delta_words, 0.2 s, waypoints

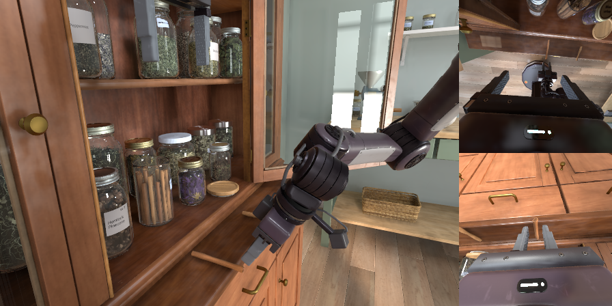R 37 317 453, -48 84 26, -46 0 -89, 29. L -72 -38 419, 0 100 0, 47 0 88, 110. Camera 342, -1 26 97, 100 2 0

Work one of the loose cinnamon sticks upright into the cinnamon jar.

R left 18 down 29 away 9 tipaway 0 close 7 L near 1
